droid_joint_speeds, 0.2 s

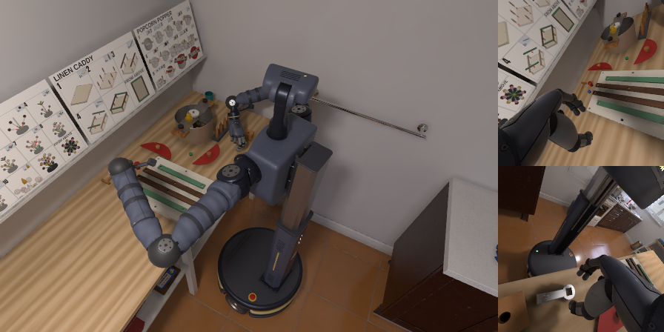R joints 75 55 -96 103 115 -80 -103, 382 -219 907, 0 0 -100, -81 59 0, 49, tips 15 15 124, 24 79 125, 6 79 125, -10 40 66, -22 40 59. L joints 75 96 -62 116 103 -65 -10, 430 401 1123, 0 0 -100, -87 50 0, 41, tips 16 -19 124, 24 -75 125, 6 -75 125, -10 -41 66, -21 -39 60. Torso joints 742. Base. Camera -334 761 2090, 36 -56 -75, -79 -60 7

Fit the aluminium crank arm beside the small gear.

[-0.13, -0.06, -0.06, -0.13, -0.08, 0.11, -0.12, 0.49, 0.000, 0.000, 0.000, 0.000, 0.000, 0.000, 0.000, 0.000, 0.000, 0.000, 0.000, 0.000, 0.000, 0.000, 0.000, 0.00, 0.00, 0.00, 0.00, 0.00, 0.01, 0.00, 0.58, 0.000, 0.000, 0.000, 0.000, 0.000, 0.000, 0.000, 0.000, 0.000, 0.000, 0.000, 0.000, 0.000, 0.000, 0.000, 0.002, 0.000, 0.000, 0.00]
